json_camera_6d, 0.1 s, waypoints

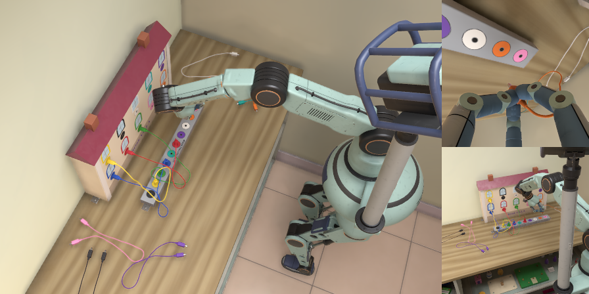R -95 -145 1818, 31 0 95, 26 -96 -9, 1, tips 0 -3 142, 10 3 145, -11 4 144. Base. Camera 2420, 4 -49 -87
{"arm": {"position": [-0.095, -0.145, 1.818], "rotation": [-0.912, -0.276, 0.303, 0.263, -0.961, -0.086], "gripper": 0.001, "thumb": [0.000, -0.003, 0.142], "index": [0.010, 0.003, 0.145], "middle": [-0.011, 0.004, 0.144]}, "base": [0.000, 0.000, 0.000]}

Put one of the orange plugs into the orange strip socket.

{"arm": {"position": [-0.112, -0.137, 1.836], "rotation": [-0.928, -0.333, 0.166, 0.300, -0.934, -0.197], "gripper": 0.024, "thumb": [0.000, 0.013, 0.130], "index": [-0.023, -0.010, 0.118], "middle": [0.022, -0.009, 0.117]}, "base": [0.000, -0.001, 0.000]}
